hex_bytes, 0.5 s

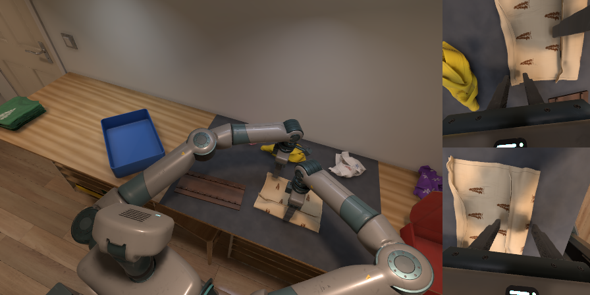R 309 881 466, 0 100 0, -40 0 -92, 80. L 282 863 641, -1 100 1, -40 0 -92, 34. Base. Camera 1820, 3 74 67, 100 -3 0

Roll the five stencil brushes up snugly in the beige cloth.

8037FA8E1800800800602800800800800800800BB4800800800
